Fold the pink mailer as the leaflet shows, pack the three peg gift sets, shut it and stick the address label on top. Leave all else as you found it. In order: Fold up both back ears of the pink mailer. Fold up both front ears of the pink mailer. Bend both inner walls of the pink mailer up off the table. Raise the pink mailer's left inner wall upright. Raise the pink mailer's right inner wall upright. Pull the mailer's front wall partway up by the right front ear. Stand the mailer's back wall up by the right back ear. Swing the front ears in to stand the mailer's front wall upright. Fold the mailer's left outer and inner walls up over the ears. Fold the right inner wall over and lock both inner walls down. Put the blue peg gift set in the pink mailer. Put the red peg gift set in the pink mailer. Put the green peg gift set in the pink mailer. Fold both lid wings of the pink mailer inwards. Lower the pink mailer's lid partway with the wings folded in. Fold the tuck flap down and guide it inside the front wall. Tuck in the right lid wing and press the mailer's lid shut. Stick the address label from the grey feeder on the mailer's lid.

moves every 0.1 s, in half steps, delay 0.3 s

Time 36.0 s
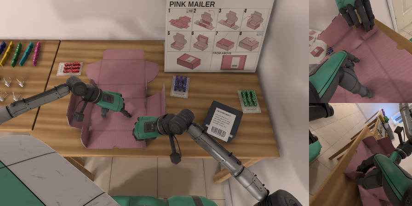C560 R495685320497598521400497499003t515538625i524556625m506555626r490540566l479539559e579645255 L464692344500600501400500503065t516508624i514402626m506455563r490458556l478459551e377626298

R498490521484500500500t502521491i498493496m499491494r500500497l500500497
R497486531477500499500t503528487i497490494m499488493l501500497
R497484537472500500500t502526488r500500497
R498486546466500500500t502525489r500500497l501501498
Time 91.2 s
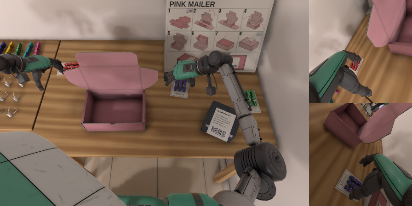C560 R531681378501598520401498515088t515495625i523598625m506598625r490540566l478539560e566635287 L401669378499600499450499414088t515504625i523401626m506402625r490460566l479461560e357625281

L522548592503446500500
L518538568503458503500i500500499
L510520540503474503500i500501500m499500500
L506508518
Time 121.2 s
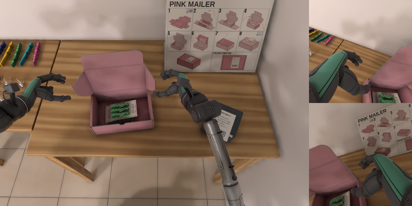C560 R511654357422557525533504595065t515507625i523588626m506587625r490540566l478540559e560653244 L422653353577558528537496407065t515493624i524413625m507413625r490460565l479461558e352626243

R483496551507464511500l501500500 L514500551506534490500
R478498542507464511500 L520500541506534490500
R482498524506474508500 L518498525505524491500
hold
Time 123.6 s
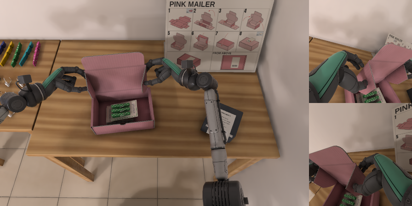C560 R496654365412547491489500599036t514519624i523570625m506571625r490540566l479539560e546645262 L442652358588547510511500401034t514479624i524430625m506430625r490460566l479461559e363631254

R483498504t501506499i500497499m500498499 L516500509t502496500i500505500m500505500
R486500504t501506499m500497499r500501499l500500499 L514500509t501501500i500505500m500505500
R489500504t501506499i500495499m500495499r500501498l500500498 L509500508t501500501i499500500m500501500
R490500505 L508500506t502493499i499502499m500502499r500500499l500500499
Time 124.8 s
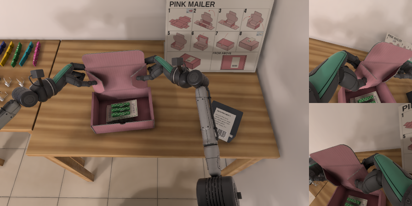C560 R490654367412547491489500599016t514531623i523562624m506562624r490541562l478540556e542643265 L448652363588547510511500401018t515473624i523439625m506440624r490460563l478460557e368632259

Rt500510497i499494498m499494498r500501498 Lt501489497i499505498m500506498l501500498
Rt500510497i500493498m499494498r500501498l501501498 Lt500489497i499506498m500506498r500499498
Rt500511496i500493498m499494498r500501498 L500500500i499506499m500506498r500499498
Rt501511496i499493498m500494498r500501498 Lt500490498i499506499m500506498r500499498l500499498
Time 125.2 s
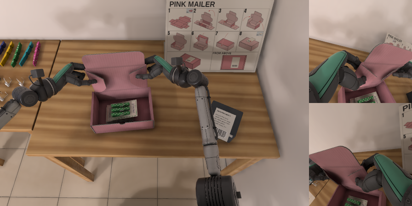C560 R490654367412547491489500599007t515536623i523558624m506558623r490541560l478540554e542643265 L448652363588547510511500401011t515468623i523442624m506442624r490459561l478460555e368632259

Rt501513496i499493498m500494498l500500499 Lt500489497i499506498m499506498r500499498
Rt501514495i498492498m500493498r499501498 Lt500488496i499506498m499507498
R501500496503500500500t500515494m500493497l500501499 L500500494504500501500t501487495i499507497m499508497r500499498l500500499
R501502483512502502500t500516494i498491497m500492497 L500502484513502500500t501485495i499508498
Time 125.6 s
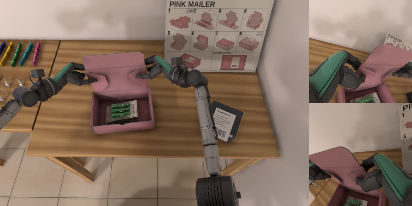C560 R490654367412547491489500599003t515537622i523556624m506555623r490543558l479541552e542643265 L449652363588547510511500401002t515463623i522446624m506446623r490458558l478459553e369632259

R503504469521504502500t500517494i499490496m499491496r500500499e521540457 L500504472523504501500i499508497m500508496l500500499
R502508457530504505500t501520492i499489495m499490495e521550442 L501508462530504502500t501483494i499509497m500509496
R500512453536504504500t501522491i498488495m499489494 L499512457533504504500t501481493
R495516454536504504500t502523490i497488495m499487494 L496518458536504504500t501479492i498511496m499511495
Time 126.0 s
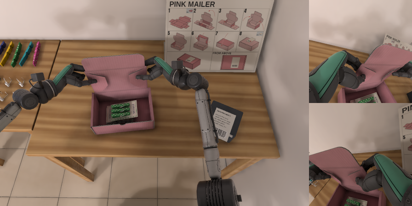C560 R490654365412547496491492599003t515537623i523555625m507555624r489543556l478542551e544648261 L449653360588546512510508401001t515463623i523447624m506447624r490457557l478459552e367634257

R492520454536504504500t502524490i497487495 L495524459536504504500t501478491m498512494
R488526456536502504500t502525489 L493530462534504503500t501477490i497513495m498513494
R488532458537502503500m499486493 L491534464534504503500t501476489m499514493
R487536463536502501500 L487540468536502501500
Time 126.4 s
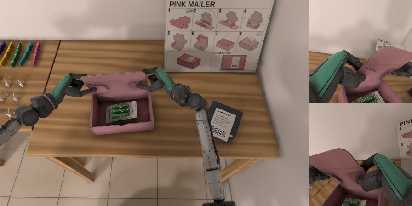C560 R490656357411545508494471595002t514538623i523554624m506555624r490543556l478542551e546655251 L449654353587545520507530405001t515463623i523447624m507447624r490457557l478459551e364637251

R487536468534504503500 L485544471534502503500t503474488m501515492
R491534474531504503500e471526463 L484544476530500502500
R493528481524502502500t505527488i497491496m501485492e484516473 L486538483523500501500i498509495m502517491
R496518492514502502500e495506488 L492524491513500500500
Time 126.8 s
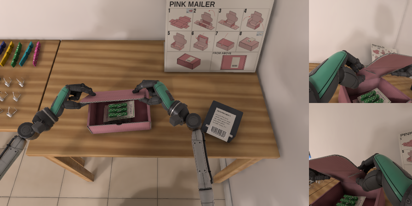C560 R488661349411540520495448585002t512537623i524552624m504556625r490543556l478542551e541664239 L447659346587540529504553415001t513464623i523450624m502446625r490457557l478459551e372655238

Re498502496 L494512498t502473488i497510495m498516491r500500499l500499499
R500506503t510528488i499494497m505483491
hold
hold
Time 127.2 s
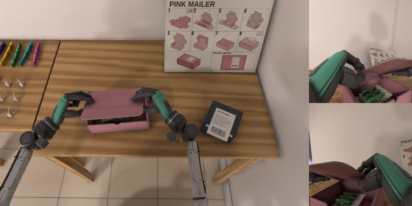C560 R486665345410535527498435576002t509536623i522550623m500556625r490543556l478542551e537668233 L446663343587536534503565424001t514463623i524449624m508446625r490457556l478459551e385666229

Lt502483493i498507497m499511494
L493506502t500496499i500502499m500503499
L492506501t500501500i500499500m500499500
L489506501t500502500i500499500m500499500
L483508499t500502500i500499500m500499500
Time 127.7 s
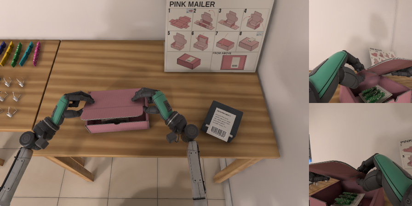C560 R486665346410535527498435576002t511536623i523551624m503556625r490543556l478542551e537668233 L446663343587536534503565424001t513463623i523449624m507445625r490457556l478458551e385666229

L471508497498498499500t500501499i500499499m500500499
L460510495500496500500t501505500i500492500m499494499r500501502l500501502
L451510493499496502500t502512500i500485500m499488498r500502506
L450504491493496505500t502517501i499482499m499482497r500501505l501502505
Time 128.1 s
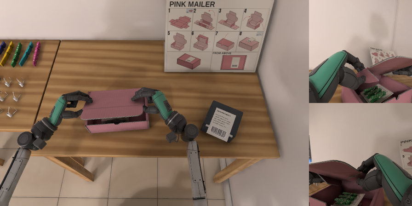C560 R486665346411535527498435576002t511536623i523551624m503556625r490543556l478542551e537668233 L443664343587536534503564424010t513468624i524444625m508440627r490457556l478458551e384666228

L457490492488496508500t501518501i499477499m499482499r500501503l501503504e435468490
L477472493480496514500t500518500i500481500m500484500r500500502l501502505
Ri498492496m502482489 L500456494472498521500t500518500i500482501m500485501r500500502l501501504
L511454493473498522500t500517500i501485501m500484501r500500502l500499503
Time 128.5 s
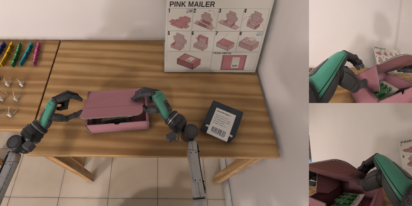C560 R486665346411535527498435576002t511536623i523551624m503556625r490543556l478542551e537668233 L434665342585539536505562422038t515480624i523428625m507425625r490459561l478460554e381665225

L504464493477498517500t501516499i500486500m500483500r500500502l500500502
L502470491480498514500t500513499i500490500m500485500r500500502
L501472493480498512500r500500502e469422524
L504470495478498513500t500504499i500495499e489460517
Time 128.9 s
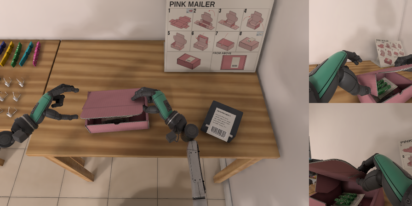C560 R486665346411535527498435576002t512537623i522552624m505556625r490543556l478542551e537668233 L433659340578556529498548413081t515502624i524405626m506406626r490459563l479461559e357645230

L507460495469498521500r500501502
L512446495460496529500
L518442497456494533500
L527452499455496535500
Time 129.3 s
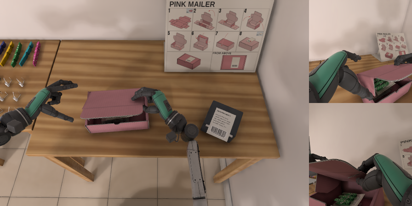C560 R486665346411535527498435576002t512537623i522552624m505556625r490543556l478542551e537668233 L433653339571567522496535406096t515512623i524396625m507394626r490459565l478461559e349628236

L540470505455496535500
L558486512455496535500
L577508521455496535500
L590522527455496535500
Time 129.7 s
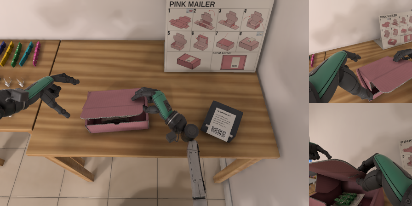C560 R486665346411535527498435576002t512537623i522552624m505556625r490543556l478542551e537668233 L437643337551586497495500400096t515512623i524394624m507393626r490460566l478461559e357623252

L599530529455496535500
L599530529456496533500
L594530525463496529500
L588530522471498525500
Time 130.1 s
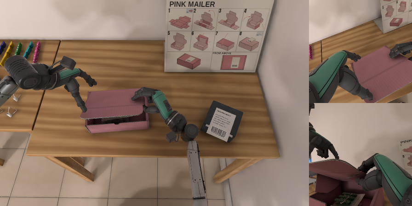C560 R486665346411535527498435576002t512537623i522552624m505556625r490543556l478542551e537668233 L453646341531590469502467405096t515512623i524394624m507393626r490460566l478461559e382618273

L582528517480498517500
L579526512489498509500e622464501
L567522507e590472495
Rt508527487i499492497 L553516506502500501500e569476490
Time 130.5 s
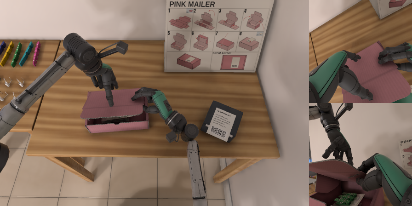C560 R486665346411535527498435576002t512537623i522552624m505556625r490543556l478542551e537668233 L469651345517585451510449415096t515512623i524394624m507393626r490460566l478461559e406612281

L531510503e544486495
L513504503
hold
hold
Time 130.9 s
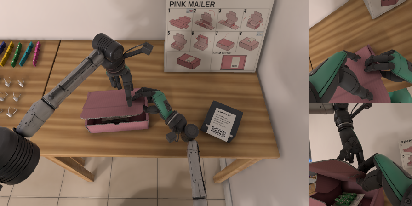C560 R486665346411535527498435576002t512537623i523552624m505556625r490543556l478542551e537668233 L482655346514584448512446416096t515512623i524394624m507393626r490460566l478461559e427605280

hold
hold
hold
hold
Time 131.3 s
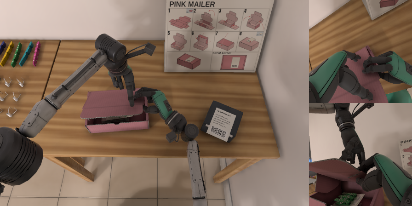C560 R486665346411535527498435576002t512537623i523552624m505556625r490543556l478542551e537668233 L482655346515585449512447416096t515512623i524394624m507393626r490460566l478461559e429604280

Lt500502500i500498499
Lt500508497i499490495m499494497r499500506l500500502
Rt508526488i498491496m500481488 Lt499515492i498483490m499487492r498487532l500498521
Lt500519487i498479486m498480486r496448548l496471544
Lt501516487i498482485m498485488r497417533l491430534
Lt504511490r499428511l490420507
Lt501505495i500495494m499494495r501454490l491440482
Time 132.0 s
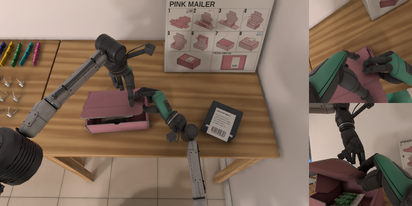C560 R487665346411535527498435576002t513537623i523552624m505556625r490543556l478542551e537668233 L482655346515585449512447416096t514526616i522381618m505382618r488449598l479460582e429604280

Lt498502498r501482491l500477485
Lt498500499r500491495l502493493
L501510493m500499499l502497496
L503524484497500500500
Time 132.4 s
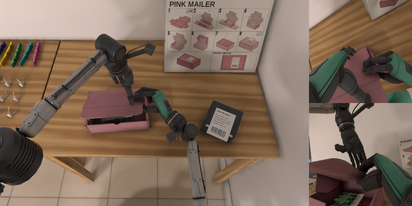C560 R487665346411535527498435576002t513537623i523552624m506556625r490543556l478542551e537668233 L482655346515585449512447416096t516536606i521371607m504371609r488373607l467378587e429604280

L502534476
L504534474e465520504
R498500499497500500500 L501530480504500501500
R499498502496498499500 L500520484510500501500
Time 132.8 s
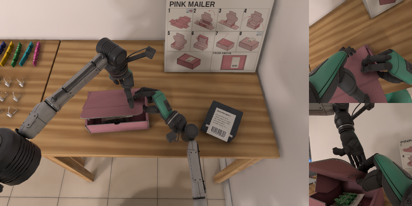C560 R487665346411535527498435576002t513537623i523552624m506556625r490543556l478542551e537668233 L483659344514584448512446417096t515536606i521371607m504370608r487369605l470377586e426608281

R497494503494498498500t509527488i498492497 L500522487513500500500
R499492504494500500500 L500524487513500500500
R499490504494500500500 L501526490513500500500t499500501m500502502
Ri498495498m499483490 L501526493513500500500
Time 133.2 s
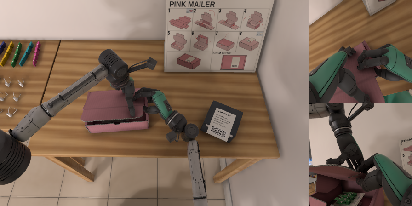C560 R486666346411537526496437578002t512535623i523550623m506555624r490543556l478542551e538668234 L483663341514588454512453413096t516537605i521371607m504368607r487369605l470377586e418610281

R499488504 L500528497513500500500t499499502m500503503
R499488504499502502500 L500528500513500500500
R498488506t510530487i500497499m498485491 L499528504510500501500m500504504
R498488506497500500500 L499526507506500500500t499499501
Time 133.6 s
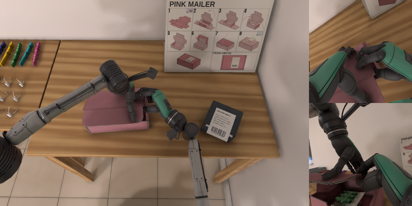C560 R487666346411538524496439579002t512534624i522549623m506554624r490543556l478542551e539667234 L483666341513593464513463408096t515537606i521371607m504368606r487369604l470377586e413613281

R498488506497500500500 L498524509506500500500t499499501m499505504
Rt511531486i499496498m496487492 L498524512
R497488503499500502500 L497516513511500499500m500506504
R497488503497500500500 L497502516527498496500
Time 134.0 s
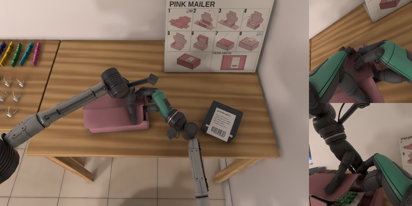C560 R487665346411539524496440580002t512534624i523549624m509553623r490543556l478542551e540667234 L483669342513595471513469406096t515537607i521371607m504367607r487369604l470377585e411614281

R499488502496500502500 L497488519538498495500t500499500
R500490500 L496480520541498495500
Rt513530486m495484491 L494478519541498495500m500499499e466494497
R501500496500500500500 L494480516541498495500t499499500m500497497
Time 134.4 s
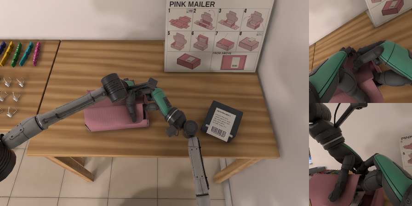C560 R486664348411539524496441581002t511535624i522550624m509554623r490543556l478542551e540667235 L483669346514598484513482402096t515536607i521371607m504372610r487369604l470377585e409615281

R502504494 L496482515542500496500
R501506493501500498500m495483490 L495484512542500496500t498499501m500498498
R501504493503500500500 L495480512542498496500t499498501
R499504492 L494480510542498496500m500499500
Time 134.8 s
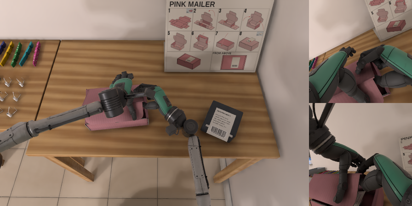C560 R486663348411538524497441581002t512537623i523551624m509555624r490543556l478542551e540666236 L483664350517597515513513402096t515537605i521371607m504371609r487369604l470376585e400614280

R500504494t512528486i498492496 L496478507544498495500e485508496
L496478505544498495500t500498502e487508497
R500506494501498498500 L496480502544498495500e491512495
R499510492503498500500 L494484498542498496500
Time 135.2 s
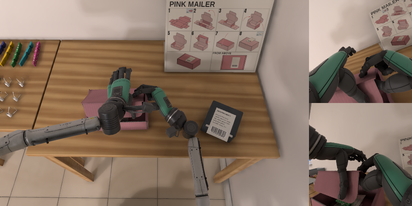C560 R486663347411537525498440580002t514537623i523553625m508555624r490543556l478542551e539667235 L482660352519589542514540409096t514537605i521371607m504370608r487369604l470376585e396616279

R501514490507500501500 L494488492542498496500
R500520487510500501500e492508488 L494496485542496496500
R500526487513500500500e495508488 L497502482541498495500t500498501
R502530486516500500500e496506489 L498508480538498495500
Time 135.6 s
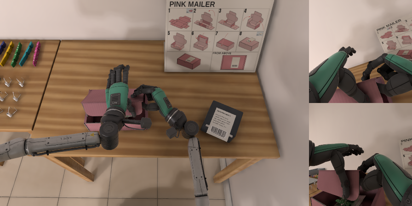C560 R486664347410536526497437578002t514538623i523553624m508555624r490543556l478542551e538667234 L482656351521573565516563424096t515536606i521371607m504369608r487369604l470376585e395619278

R502532486517500501500e492506491 L497512485528498498500
R502532488514500502500e490504494 L499514492
R502526494508500499500e493502496 L498508490
R503520497t510527487m497481489e497502497 L497498482
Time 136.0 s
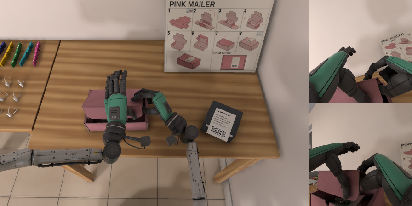C560 R486667345410532530498428570002t515538623i523553624m508556624r490543556l478542551e537668233 L481657347522555580519579441096t515537605i521371607m504369608r487369605l470376585e395625276

R501516498498500499500e500502497 L495492472t499497503
Re503502497 L495490469
L497490479
hold
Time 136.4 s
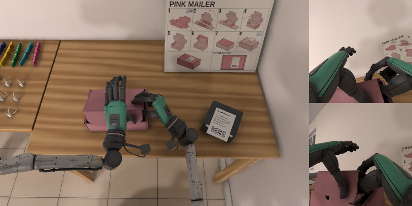C560 R486669344410530531498425566002t514537623i523553624m507556624r490543556l478542551e535669233 L481658343522554581519579442096t515536606i521371607m504369608r487369605l470376585e395626276

L502498501
Ri499492497m499481489 L500500503t499499500
hold
R502504504490500499500 L500494503t499500500
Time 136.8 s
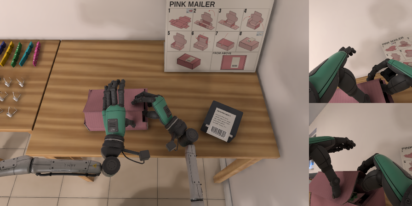C560 R486669344410530532498424565002t514537623i523553624m506556624r490543556l478542551e535669233 L480656339522553582519580443096t515535607i521371607m504369608r487369605l470376585e394626275

R500494506483500499500 L499484502
R501486508477500499500 L498474506e495482503
R499482510476500498500 L499468510e496478505
R498482512477500499500 L501468514e496482505
R499486510482500500500 L500478516e497488503
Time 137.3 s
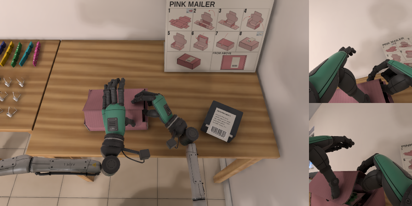C560 R486667345410533529498430572002t515537623i523553624m507556624r490543556l478542551e539668233 L480653340522554582519580443096t515536607i521371607m504369608r487369605l470376585e393625276

R499490507484500500500 L500488516
R500492506490500499500 L499496517
R499498502 L498504514
L498508514
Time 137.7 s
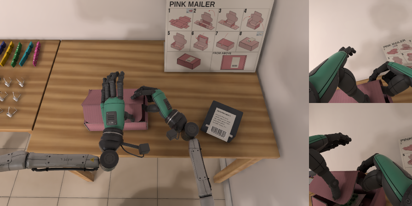C560 R486664347410536525498440580002t515537623i523553624m507556624r490543556l478542551e545665235 L480648343522554581519580442096t515536606i521371607m504369608r487369605l470376585e393621277

R500502497500500500500 L500508516t500499500
L500508516
R500504497503500500500 L500504516
L500504516
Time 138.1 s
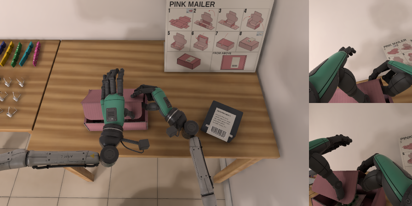C560 R487664347410537525498441581002t515537623i523553624m507556624r490543556l478542551e545665236 L480650346522554581519579442096t515537606i521371607m504369608r487369605l470376585e393622277

R500504497 L500504516
L500502513t500498502
R500504497500500500500 L501502508
L500500506t500498503
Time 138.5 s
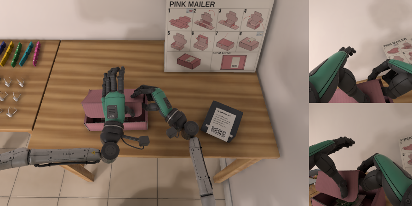C560 R486664347410536525498439580002t515537623i523553624m507556624r490543556l478542551e544665235 L480651348522554581519579442096t515537605i521371607m504369608r487369605l470376585e394622277

hold
R500504497
hold
hold
